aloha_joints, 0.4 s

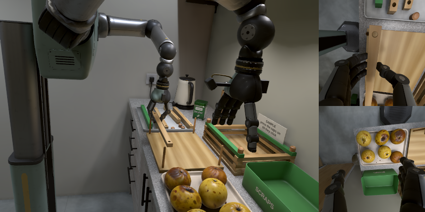R joints -37 126 27 98 -70 25 33, 504 -454 302, 0 0 -100, 0 100 0, 126, tips 0 -75 145, 23 74 147, 0 74 147, -23 74 147. L joints 93 22 -110 113 -71 0 0, 415 66 131, -7 -2 -100, 100 1 -7, 16, tips 0 17 145, 23 -16 147, 0 -17 146, -23 -17 147. Torso joints 918. Base. Camera 198 -934 521, 21 93 -31, 98 -19 8
[1.628, 0.389, -1.913, 1.964, -1.234, -0.006, -0.002, 0.13, 0.000, 0.017, 0.145, 0.023, -0.016, 0.147, 0.000, -0.017, 0.146, -0.023, -0.017, 0.147, -0.644, 2.198, 0.478, 1.717, -1.229, 0.444, 0.568, 1.00, 0.000, -0.075, 0.145, 0.023, 0.074, 0.147, 0.000, 0.074, 0.147, -0.023, 0.074, 0.147, 0.918, 0.000, 0.000, 0.000]

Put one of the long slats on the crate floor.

[1.627, 0.393, -1.908, 1.983, -1.239, 0.001, 0.013, 0.01, 0.000, -0.008, 0.132, 0.023, -0.002, 0.141, 0.000, -0.003, 0.141, -0.023, -0.002, 0.141, -0.644, 2.198, 0.478, 1.717, -1.229, 0.444, 0.568, 1.00, 0.000, -0.075, 0.145, 0.023, 0.074, 0.147, 0.000, 0.074, 0.147, -0.023, 0.074, 0.147, 0.918, 0.000, 0.000, 0.000]
